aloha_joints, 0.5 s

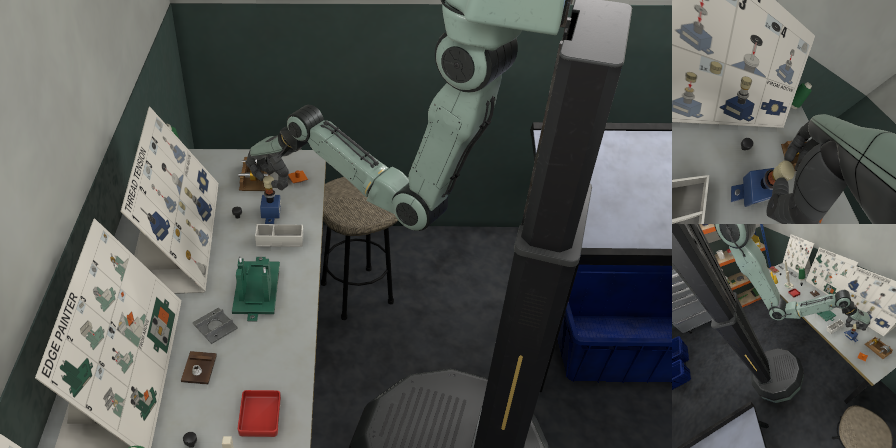R joints 20 7 101 0 -71 0, 600 -169 97, -1 0 -100, 94 -34 0, 16, tips 23 31 129, 23 81 130, 8 52 88, -13 49 78. Torso joints 743. Base. Camera -103 1222 1313, 26 -70 -66, -94 -34 -1
[0.349, 0.125, 1.759, 0.001, -1.243, -0.005, 0.14, 0.023, 0.031, 0.129, 0.023, 0.081, 0.130, 0.008, 0.052, 0.088, -0.013, 0.049, 0.078, 0.743, 0.000, 0.000, 0.000]

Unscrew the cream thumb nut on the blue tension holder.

[0.172, 0.164, 1.705, -0.461, -1.415, 0.775, 0.14, 0.023, 0.031, 0.128, 0.023, 0.081, 0.130, 0.008, 0.052, 0.089, -0.013, 0.048, 0.079, 0.743, 0.000, 0.000, 0.000]
